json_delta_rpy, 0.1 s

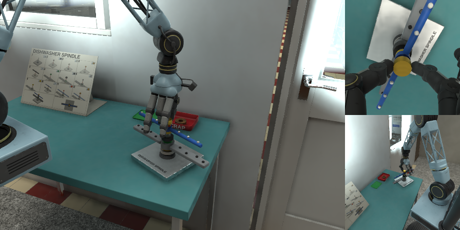R 567 -231 179, 0 0 -100, -98 -17 0, 27, tips 0 -26 175, 30 95 176, 0 24 178, -30 98 175. Camera -197 -794 669, 73 52 -45, 58 -81 1

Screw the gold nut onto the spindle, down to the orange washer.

{"arm": {"grip": 0.08}}
